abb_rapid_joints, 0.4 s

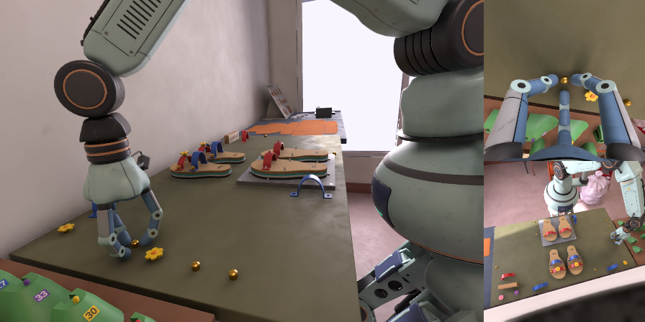R joints -30 46 84 -6 43 -128, 477 298 15, 0 0 -100, -96 29 0, 25, tips 0 -20 146, 18 10 147, -18 10 147. Torso joints 261. Base. Camera 161 571 254, 33 -90 -29, -94 -32 -8
MoveAbsJ [-30.4,46.4,83.5,-6.3,42.7,-128.1], vmax, fine, tool0;
g_MoveTo 24.9;
Set_thumb [0.0,-20.2,146.4];
Set_index [17.6,10.3,146.7];
Set_middle [-18.0,10.5,146.9];
Set_torso [260.6];
Set_base [0.0,0.0,0.0];

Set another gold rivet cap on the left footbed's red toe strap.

MoveAbsJ [-30.4,46.3,83.7,-6.4,42.6,-128.1], vmax, fine, tool0;
g_MoveTo 14.2;
Set_thumb [0.0,-16.2,146.3];
Set_index [12.6,7.3,146.7];
Set_middle [-12.9,7.4,146.9];
